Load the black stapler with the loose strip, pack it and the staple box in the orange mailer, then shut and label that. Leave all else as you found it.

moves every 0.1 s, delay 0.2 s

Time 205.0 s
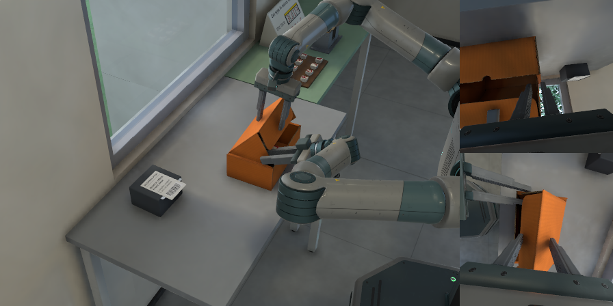C542 R535772587491599504412490547065e601699644 L531782559421546541455502411022e544726462

R503510499506496511500 L485496467491504506500e506486463
R506515498509497516500 L472500472485507511500e507484467
R508519497511498519500 L462504479479510515500e507483475
R509521497511499521500 L455507485475512518500e506482483
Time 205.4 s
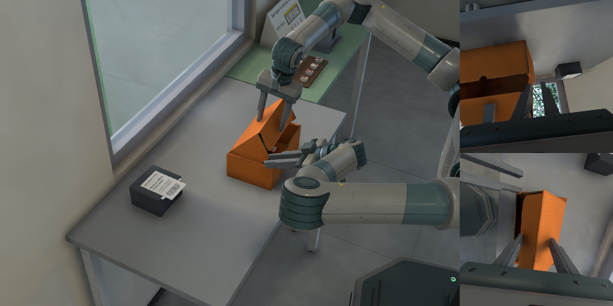C542 R535774587484598507412482544065e603698645 L530780550420545540453496412022e546721451

R508521497511499521500 L453509489473513519503e504482487
R508519496508500517500 L452509489473514519500e505488490
R509516496504500510504 L452509489472514519500e503500484
R510511495500500500500 L453509486472514519500e503512477
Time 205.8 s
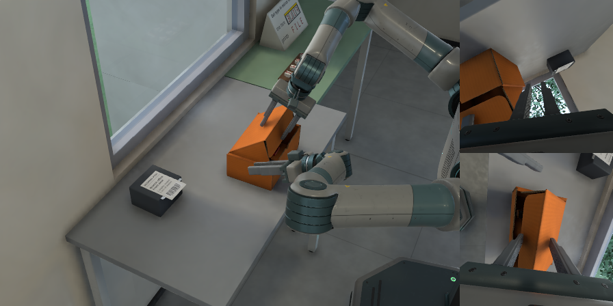C542 R537780586462591519419458540065e603696644 L516782545417540540446464424025e548716447

R510506495496500491506 L454508483472514520500e504520472
R511504495493500485500 L456509480473514520500e505524468
R511503495491500482506 L457509477473514520500e507525465
R511504495490500481500 L458510475473514520500e508525465
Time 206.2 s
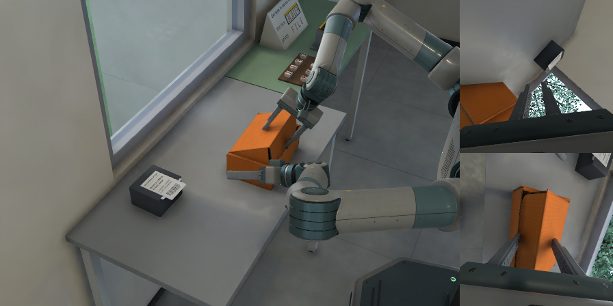C542 R540784585461590519419457540077e602697644 L501785541416535541447433448025e549720439

R511505494490500481504 L459510475473514520500e508524470
R511509495490500482500 L458512478473514520500e507523476
R509512495491500483500 L457513483473514520500e505522483
R507516497492499486500 L459513490475512518500e501517495
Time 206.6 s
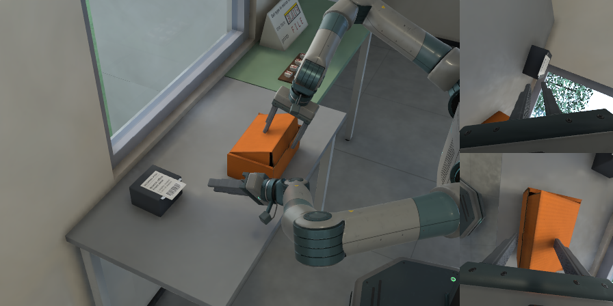C542 R543785583480597510413477543089e602700646 L487789533415530544458412479025e552727429

R505517498494500489500 L465511497478511516500e498513503
R503513499 L477507500485507511500e497509506
R503506499 L488503501492504506500
R502493500
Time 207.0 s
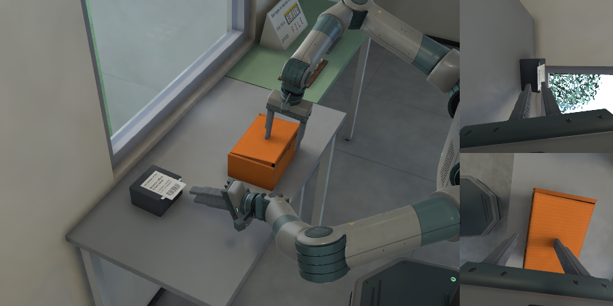C542 R545789582494600503410494544089e600706646 L475793530416527548474404508025e552732427

R501480500499500499490
R494467504
R486460508500500500480
R473458515
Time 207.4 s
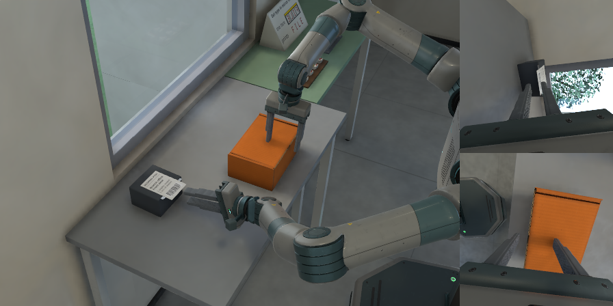C542 R545787582496600502410496544079e601704646 L472794530416526548478403513025e552732427

R463460520500500500480
R456461523
R454464524500500500490
R460469521
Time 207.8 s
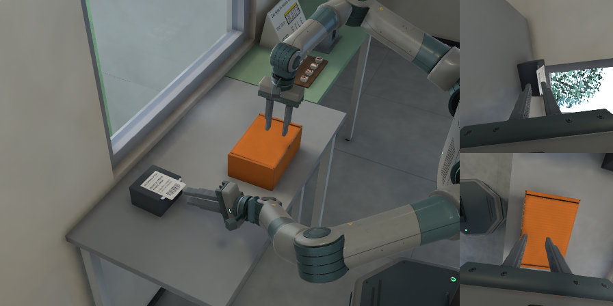C542 R534773587497600501410496544038e600700644 L472794530416526548478403513025e552732427

R468475517
R481484511
hold
R497496503
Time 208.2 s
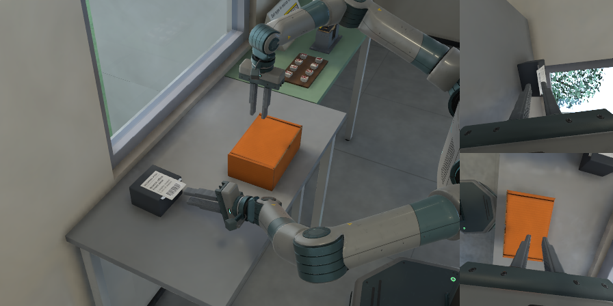C542 R523765592497600501410497544028e597699638 L472794530416526548477403513025e552732427

hold
hold
R501499500500500501500
hold
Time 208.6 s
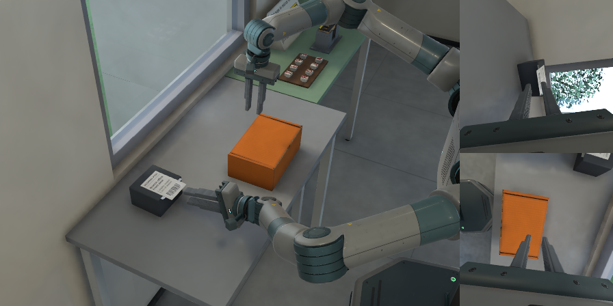C542 R522764593496600502410496544028e597699638 L472793530416526548478403513025e552732427

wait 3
R502500501 L501499501
hold
L500499502
R501499501
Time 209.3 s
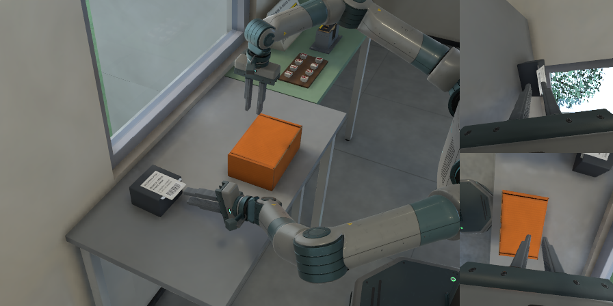C542 R522764593496600501410496544028e597699638 L472794530416526548478403513025e552732428

R501499501
hold
hold
L493498505
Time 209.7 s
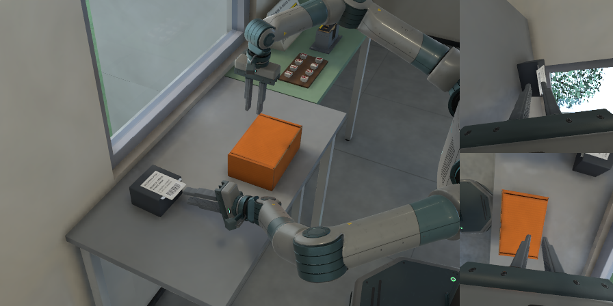C542 R522764594496600501410496544028e597699638 L472794530416526548478403513025e552732428

L484498510
L477498514
L477498514
L483498511
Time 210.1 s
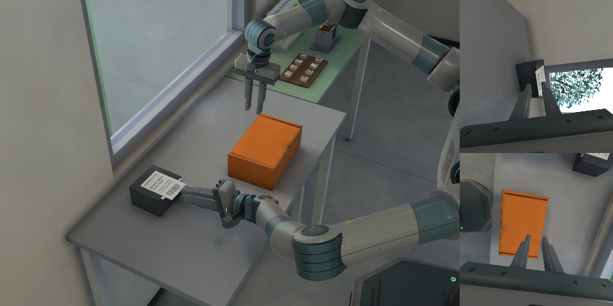C542 R522764594496600501410496544028e597699638 L468793532416526548478403513025e550733431

hold
hold
hold
L501499500
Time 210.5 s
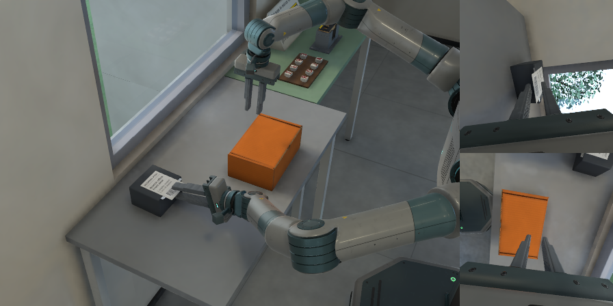C542 R522764594496600501410496544028e597699638 L464793535416526548477403513025e549733434

L501499500500500500475
hold
hold
hold
hold
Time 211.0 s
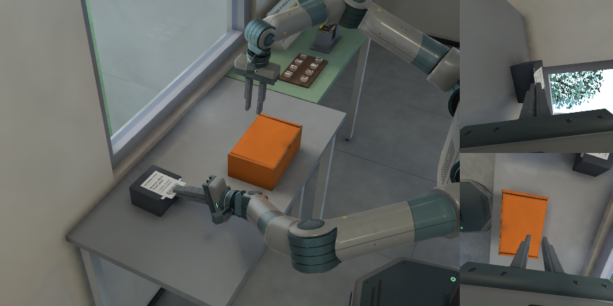C542 R522764594496600501410496544028e597699638 L463792535416525548478403513000e549733434

hold
hold
L503493499e500490501
L505482498e501482499
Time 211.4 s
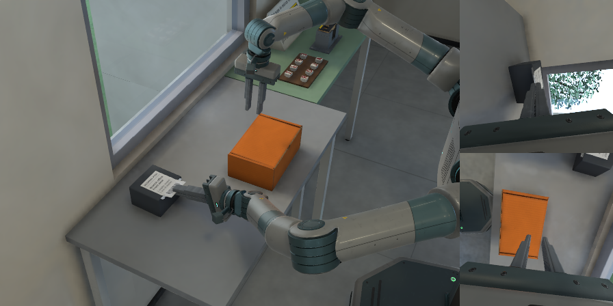C542 R522764594496600501410496544028e597699638 L463792535416525548479403512000e549734434

L506469497e503473495
L508460497499501500500e504470494
L511457501500505500500e506472490
L515459507500511500500e508474486
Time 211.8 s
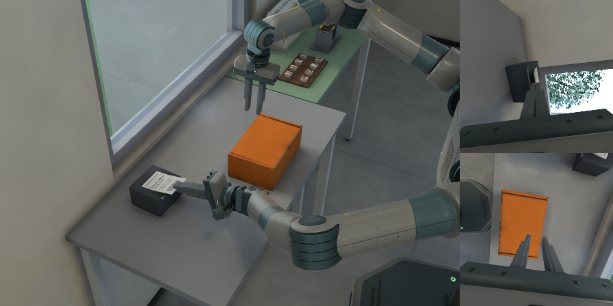C542 R522764594496600501410496544028e597699638 L465785534416526549478403513000e550727432

L527464516500519500500
L540469525499526500500
L552476530499530500500
L559483533499533500500
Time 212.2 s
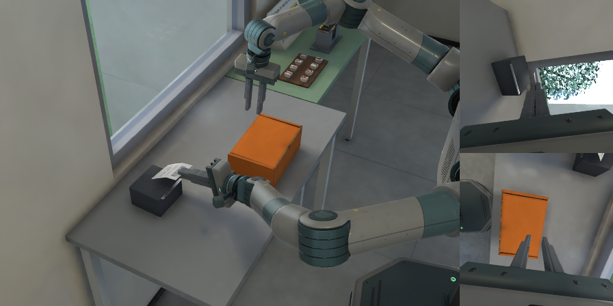C542 R522764594496600501410496544028e597699638 L473773539428526564481403518000e553719427

L561489534500534500500
L561494534500535500500
L560497535500535499500
L559498535500535500500
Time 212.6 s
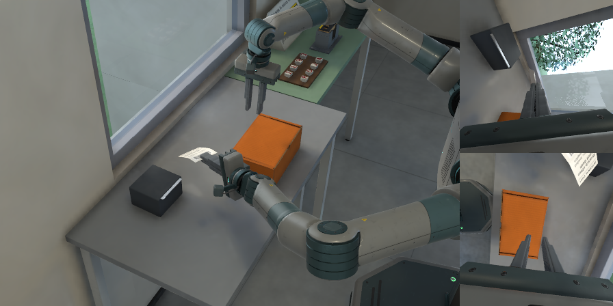C542 R522764594496600501410496544028e597699638 L489770549451527583487404523000e556723420

L557499536500535500500
L555500537500534500500
L551499538500534500500
L549499538500534500500
